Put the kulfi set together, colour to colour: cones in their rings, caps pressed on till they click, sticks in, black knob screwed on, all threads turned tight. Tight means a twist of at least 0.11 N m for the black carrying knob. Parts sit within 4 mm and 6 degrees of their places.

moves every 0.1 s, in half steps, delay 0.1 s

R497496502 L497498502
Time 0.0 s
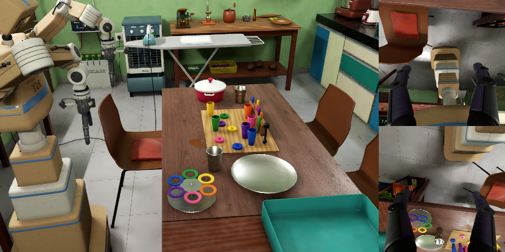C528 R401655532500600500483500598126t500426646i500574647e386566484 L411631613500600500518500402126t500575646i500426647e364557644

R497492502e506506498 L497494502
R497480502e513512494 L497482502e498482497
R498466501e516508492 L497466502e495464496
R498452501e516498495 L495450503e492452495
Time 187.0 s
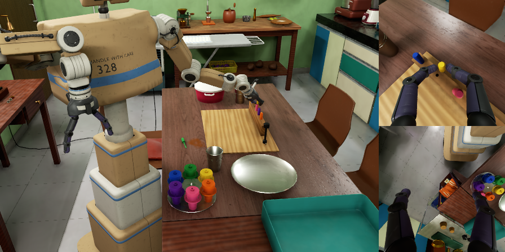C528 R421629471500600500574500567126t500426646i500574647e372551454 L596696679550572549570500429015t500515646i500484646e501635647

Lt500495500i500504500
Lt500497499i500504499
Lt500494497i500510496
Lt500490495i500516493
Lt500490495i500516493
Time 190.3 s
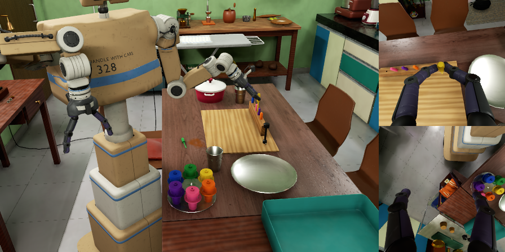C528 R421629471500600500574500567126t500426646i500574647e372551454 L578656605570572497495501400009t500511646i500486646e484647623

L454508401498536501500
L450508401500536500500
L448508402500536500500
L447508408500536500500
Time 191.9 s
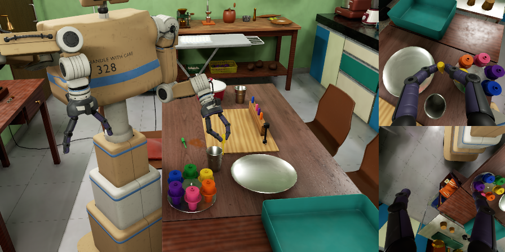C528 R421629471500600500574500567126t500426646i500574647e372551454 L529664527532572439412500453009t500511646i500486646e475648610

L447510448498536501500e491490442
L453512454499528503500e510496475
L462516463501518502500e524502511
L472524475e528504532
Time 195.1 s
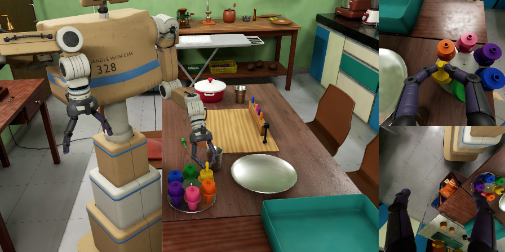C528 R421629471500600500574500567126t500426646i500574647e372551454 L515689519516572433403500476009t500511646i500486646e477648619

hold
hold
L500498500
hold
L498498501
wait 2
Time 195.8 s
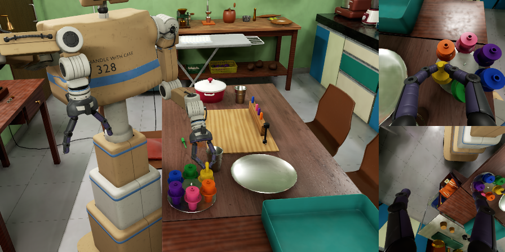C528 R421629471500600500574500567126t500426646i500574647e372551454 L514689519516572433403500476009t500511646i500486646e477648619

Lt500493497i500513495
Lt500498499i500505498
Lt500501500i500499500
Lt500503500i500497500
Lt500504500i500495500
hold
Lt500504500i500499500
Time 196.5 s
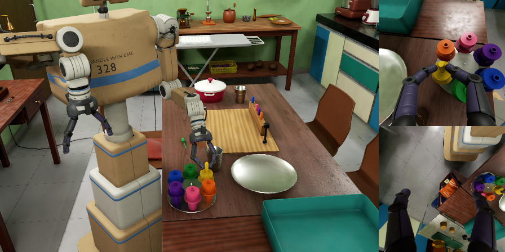C528 R421629471500600500574500567126t500426646i500574647e372551454 L514689519516572433403500476016t500515646i500483646e477648619

hold
Li500501500
Lt500501500i500500501
Li500499500
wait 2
L499482503
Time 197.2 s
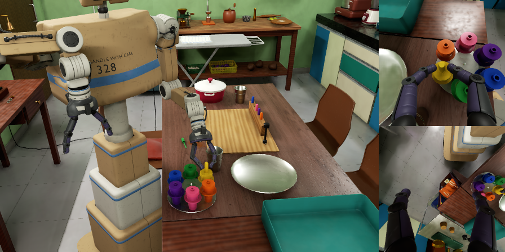C528 R421629471500600500574500567126t500426646i500574647e372551454 L514689519516572433403500476021t500519646i500481646e477648619

L501462502
L507434507e507500486
L518420517498498501500t500503500i500498500e507500478
L537434535499486498500e502500492
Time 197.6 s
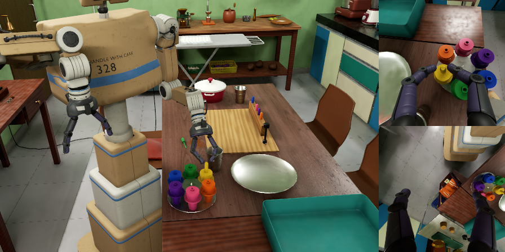C528 R420629471500600500574500567126t500426646i500574647e372551454 L515680520516572433403500476021t500519646i500481646e477648618

L557464551498472497500e496500517
L572488563498466497500e498500537
L580498572498464497500e502498544
L582504578498464497500e502496544
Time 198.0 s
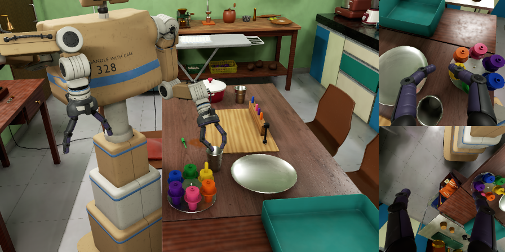C528 R420629471500600500574500567126t500426646i500574647e372551454 L528674530530571436409501459026t500522646i500479646e476648621

L581504581498464497500e500494540
L577504581499466496500e498494537
L573504583499466496500e497494533
L573504586498466497500e495494529
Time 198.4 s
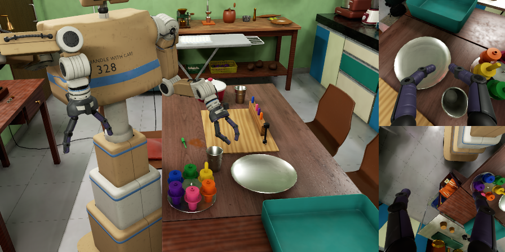C528 R421629471500600500574500567126t500426646i500574647e372551454 L544675546546569445422502438026t500522646i500479646e476647629

L570502586498466497500e497494525
L568504590499466496500
L564504592499466496500
L561504594498466497500
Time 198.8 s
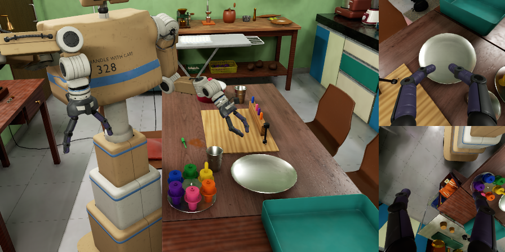C528 R421629471500600500574500567126t500426646i500574647e372551454 L559676564559568456438502421026t500522646i500479646e475645635

L559502595498466497500
L558504596499466496500
L553504597499466496500e504496514
L551504600499466496500
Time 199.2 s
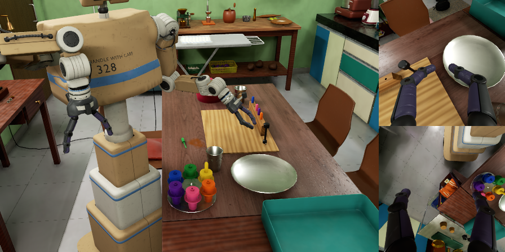C528 R421629471500600500574500567126t500426646i500574647e372551454 L571678584569566470459502409026t500522646i500479646e474645638

L547502598498468497500
L544504600499468498500
L541506600499468498500
L539510601499466496500e512496507
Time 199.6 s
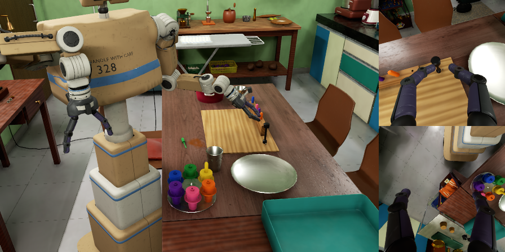C528 R421629471500600500574500567126t500426646i500574647e372551454 L581679604575564486481502402026t500522646i500479646e475644641

L536512603499466496500
L530514597499466496500
L526514591498466497500
L521514577499470498500
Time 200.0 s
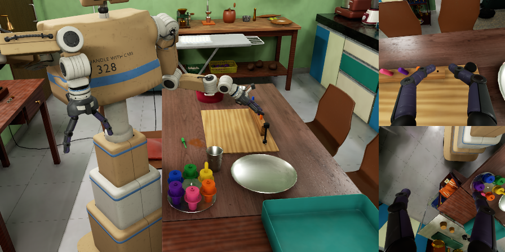C528 R421629471500600500574500567126t500426646i500574647e372551454 L589682625578562504504501400026t500522646i500479646e477643642

L518514567499474498500
L512514552
L509512539
L503506522502498499500
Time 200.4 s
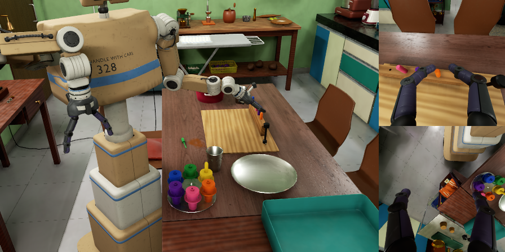C528 R421629471500600500574500567126t500426646i500574647e372551454 L593685638578562514519499402026t500522646i500479646e480644641

L499500510
L498498501500500500500
hold
hold
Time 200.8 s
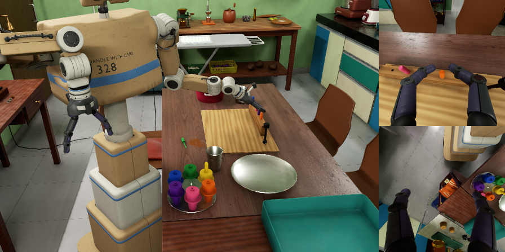C528 R421629471500600500574500567126t500426646i500574647e372551454 L593686640578561515519500402026t500522646i500479646e480643641

hold
L496510501e502498503
L494522502e501500502
L495532503e503502498
L498534501
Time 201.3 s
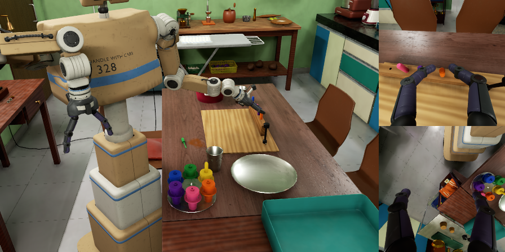C528 R421629471500600500574500567126t500426646i500574647e372551454 L593690640578561515519500402026t500522646i500479646e480643642

L498530501
L497524499t500495500i500504500
L497514499
L498506501t500495500i500504500
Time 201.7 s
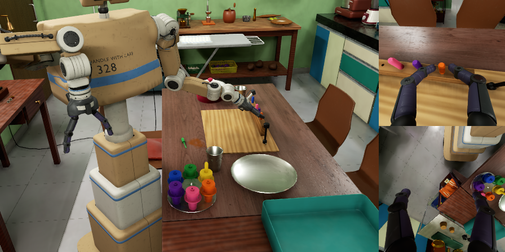C528 R421629471500600500574500567126t500426646i500574647e372551454 L593696640578561515519500402023t500520646i500481646e481644640

L498500501t500495500i500504500
Lt500495500i500504500
Lt500495500i500504500
Lt500495500i500504500
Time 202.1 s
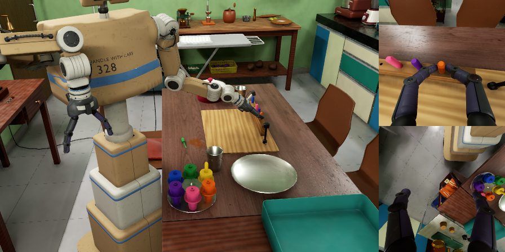C528 R421629471500600500574500567126t500426646i500574647e372551454 L593697640578561515519500402013t500514646i500485646e481644640

Lt500497498i500505498
Lt500493496i500511495
Lt500490495i500517493
Li500515494
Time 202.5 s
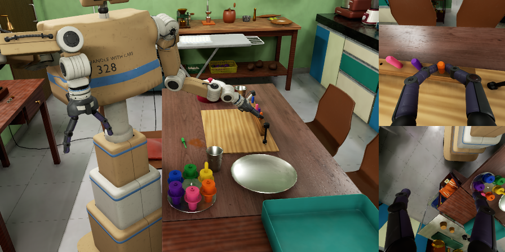C528 R421629471500600500574500567126t500426646i500574647e372551454 L592697640578561515519500402010t500513646i500486646e481644640

Li500515494
hold
L498494501t500490496
L498480501
L498460501
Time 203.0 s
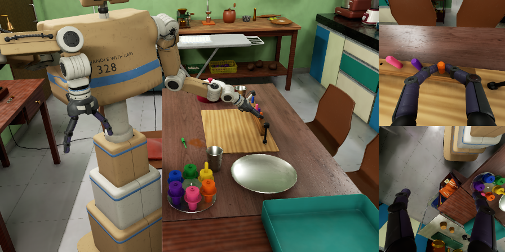C528 R421629471500600500574500567126t500426646i500574647e372551454 L593697640578561515519500402009t500512646i500487646e481644640

L498428501
L497404499e494492520
L493392490500502500500e497492521
L489400476500506500500e499494513
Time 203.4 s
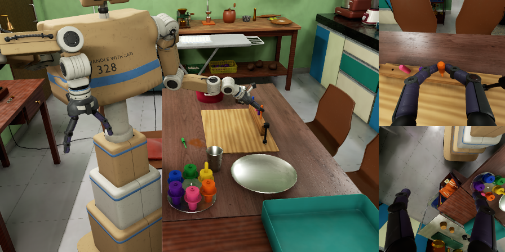C528 R421629471500600500574500567126t500426646i500574647e372551454 L592684640578561515519500402009t500512645i500487646e480643643

L478428448500516500500
L468456421500528500500
L458478403500532500500
L455490398500532500500e475504495
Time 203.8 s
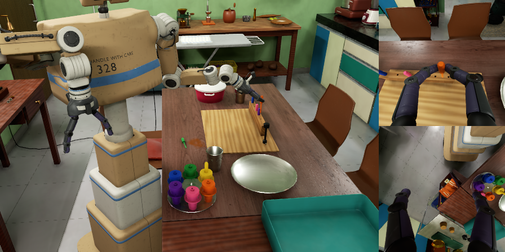C528 R421629471500600500574500567126t500426646i500574647e372551454 L588669630578562507508500400009t500512645i500487646e477643644

L454496396500534500500e479502497
L454498396500534500500e484502494
L454496396499532498500e486504490
L453496395500532500500e490504488
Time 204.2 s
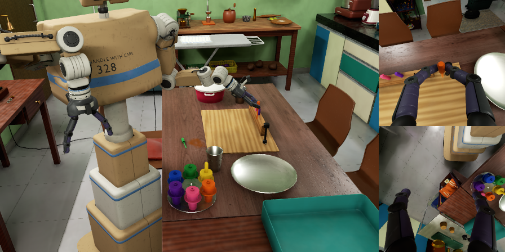C528 R421629471500600500574500567126t500426646i500574647e372551454 L580668608578562489485501401009t500512645i500487646e473643642

L451496398498534501500e493506485
L452496400498534501500e496506483
L450496401498532501500e497506481
L449496400500532500500e500506478
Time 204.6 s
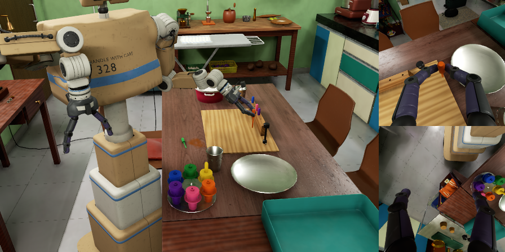C528 R421629471500600500574500567126t500426646i500574647e372551454 L570667586573562471463501407009t500512645i500487646e470644639

L446496399500532500500
L446496402500532500500
L445494400498532501500
L445496405498532501500
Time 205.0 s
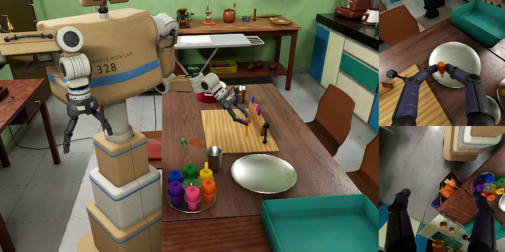C528 R421629471500600500574500567126t500426646i500574647e372551454 L559667565565562456444501417009t500512645i500487646e470646634

L444496403498534501500
L441498402500534500500
L439496403500532500500e519506464
L441496405498532501500
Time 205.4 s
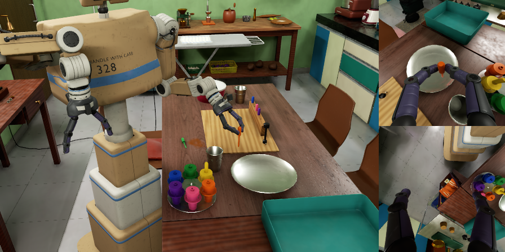C528 R421629471500600500574500567126t500426646i500574647e372551454 L548666545553562443426501432009t500512645i500487646e472647627

L439494406498532501500
L436496406498534501500
L436496406500534500500
L437494407500534500500
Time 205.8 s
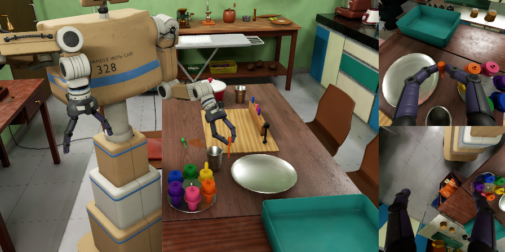C528 R421629471500600500574500567126t500426646i500574647e372551454 L535666525539562432413500450009t500512645i500487646e475648618

L442496418500534500500
L446498428498534501500
L453504435498528501500
L461510447498520501500e516492466
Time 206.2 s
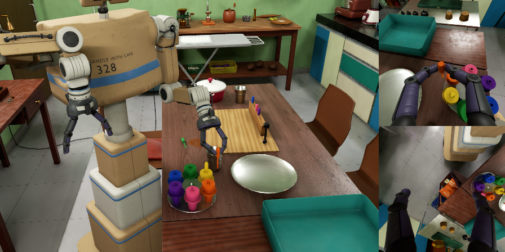C528 R421629471500600500574500567126t500426646i500574647e372551454 L523666506522562425404501472009t500512645i500487646e478647606

L472518464e512496482
L481522479e507498493
L490516492
L497504499500500500500
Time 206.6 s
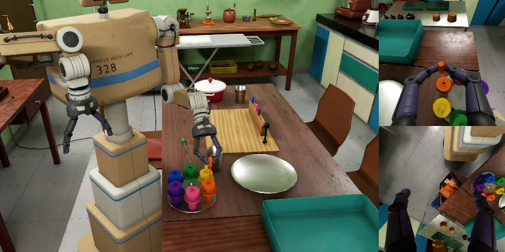C528 R420629471500600500574500567126t500426646i500574647e372551454 L516670497515562423402500481009t500512645i500487646e480646602

hold
hold
hold
L499500517
L497506528
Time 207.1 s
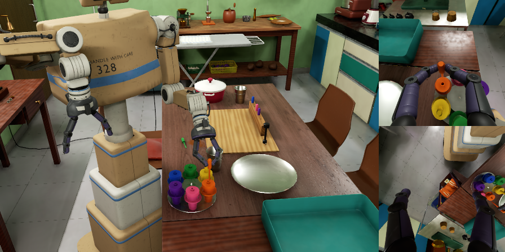C528 R420629471500600500574500567126t500426646i500574647e372551454 L516671497515562423402500481009t500512645i500487646e480646602

L497512528
L498514518
L499518510
L501520504
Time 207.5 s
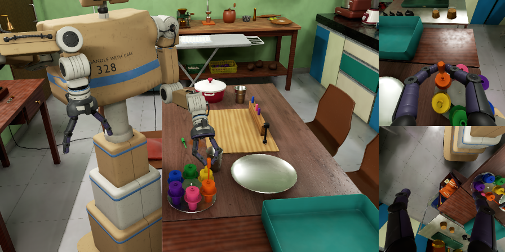C528 R420629471500600500574500567126t500426646i500574647e372551454 L515673501515562423402500481009t500512645i500487646e478647606

L499530503
L498540501
L498550501
L499554503
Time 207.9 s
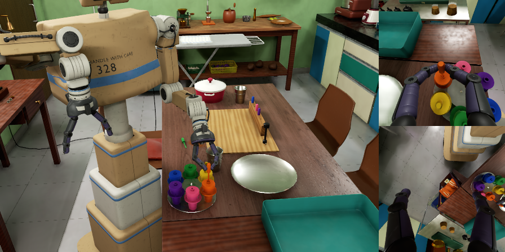C528 R421629471500600500574500567126t500426646i500574647e372551454 L515680501515562423402500481009t500512645i500487646e478647607

L501544504
L501526504
L499510503
hold
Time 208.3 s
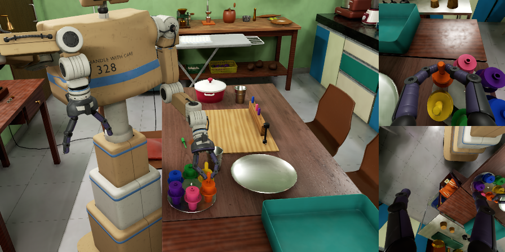C528 R421629471500600500574500567126t500426646i500574647e372551454 L516689501515562423402500481009t500512645i500487646e478647608

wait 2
Lt500495498i500508497
Lt500499500i500501500
Lt500502500i500498500
Lt500504500i500496500
hold
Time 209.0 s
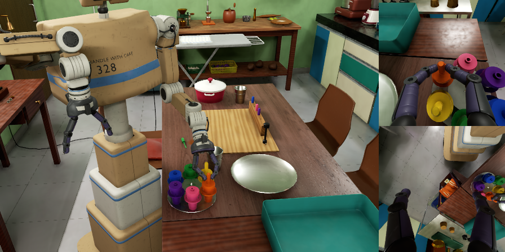C528 R420629471500600500574500567126t500426646i500574647e372551454 L515690501515562423402500481013t500514646i500485646e478647608

hold
Lt500502500
Lt500502500
Li500499500
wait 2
L499480503
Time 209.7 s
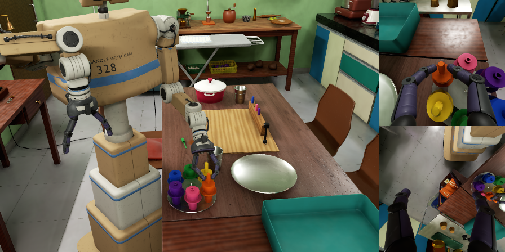C528 R420629471500600500574500567126t500426646i500574647e372551454 L515690501515562423402500481020t500519646i500482646e478647608

L499458503
L501428504
L507408510500498500500t500503500i500497500e506498494
L525420531500490500500e504500507
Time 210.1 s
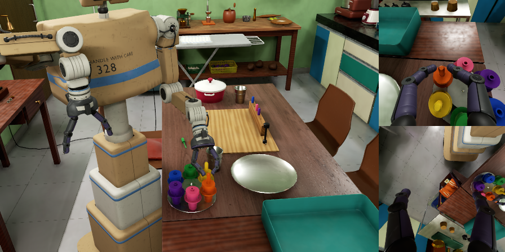C528 R421629471500600500574500567126t500426646i500574647e372551454 L515682502515562423402500481020t500519646i500482646e478647608

L544446557500478500500e498502523
L560476578500470500500
L566496586500468500500
L568506590500468500500
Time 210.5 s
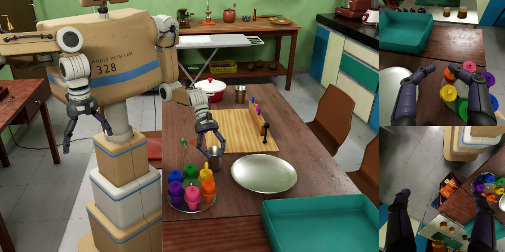C528 R420629471500600500574500567126t500426646i500574647e372551454 L523670512525563426405500468026t500522646i500479646e477648613

L569508591499468498500
L567508592499468498500
L565508596500466500500
L563506597500466500500
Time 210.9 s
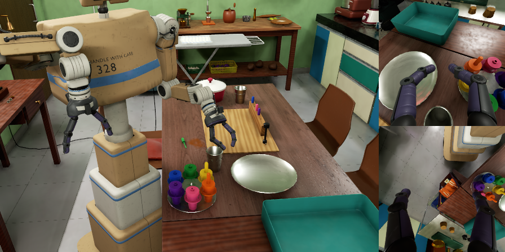C528 R421629471500600500574500567126t500426646i500574647e372551454 L538672530541562433414500448026t500522646i500479646e474648623

L561506597500468500500
L559508598500468500500e492494536
L559508598499468498500e493494533
L556506597501468497500e492494529
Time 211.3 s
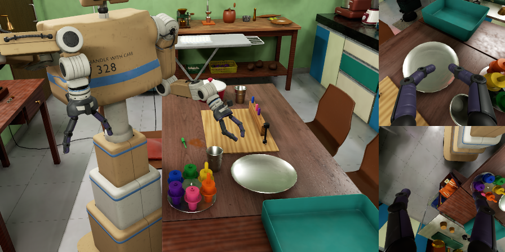C528 R421629471500600500574500567126t500426646i500574647e372551454 L551674550555562444429500430026t500522646i500479646e471646631

L554506601502466499500
L551506600500468500500
L549508602500468500500
L549508604502468499500
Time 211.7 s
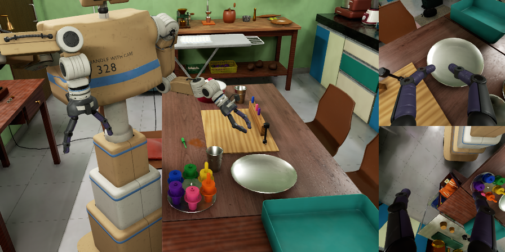C528 R421629471500600500574500567126t500426646i500574647e372551454 L562675571566562458446500416026t500522646i500479646e470645637

L549506604502466499500
L546506604500466500500
L543506606500468500500e507494515
L540506605500468500500e508494516
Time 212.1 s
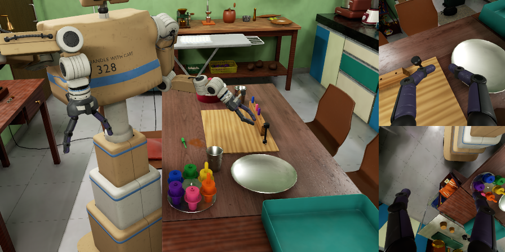C528 R421629471500600500574500567126t500426646i500574647e372551454 L573677592574562474467500406026t500522646i500479646e469644640

L540506605502468499500e512496511
L538506606502466499500e513500506
L537506607500466500500
L535506609500466500500
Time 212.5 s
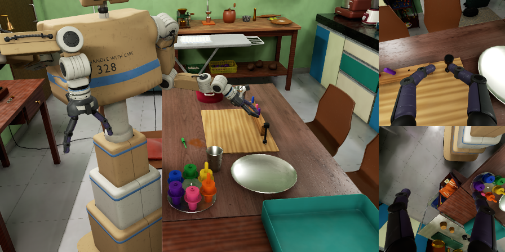C528 R421629471500600500574500567126t500426646i500574647e372551454 L581679614578562491489500401026t500522646i500479646e471643643

L531506606500468500500
L528506606502466499500
L524506596502466499500e528498499
L520508582500470500500e529498500
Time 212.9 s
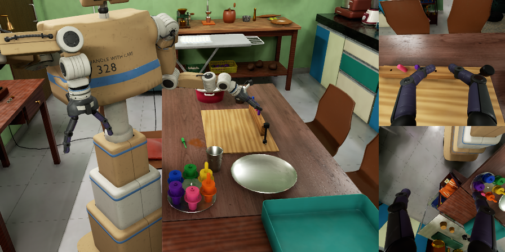C528 R421629471500600500574500567126t500426646i500574647e372551454 L588681637578562510512500401026t500522646i500479646e475643643

L517512570500476500500e527498501
L511520550500486500500
L506522532
L502514513
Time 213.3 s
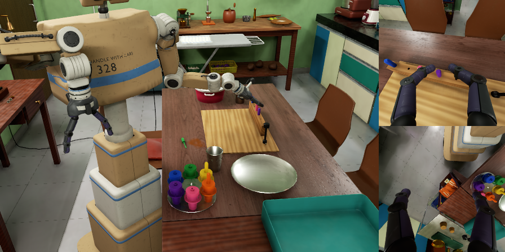C528 R421629471500600500574500567126t500426646i500574647e372551454 L592684651575562522529500404026t500522646i500479646e480643644

L498504504
hold
hold
hold
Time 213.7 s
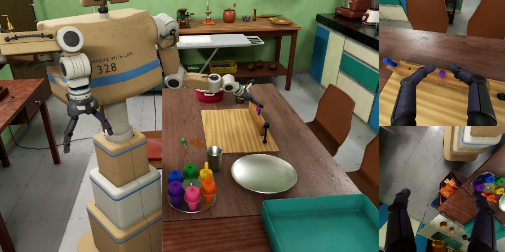C528 R421629471500600500574500567126t500426646i500574647e372551454 L593687653575562523529500404026t500522646i500479646e481642644

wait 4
L496508501
L496520501
L497530502
L498532501
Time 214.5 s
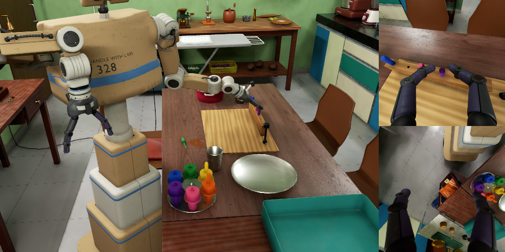C528 R421629471500600500574500567126t500426646i500574647e372551454 L592690653575562523529500404026t500522646i500479646e481643643

L497530499
L497524499t500495500i500504500
L498514501
L498504501
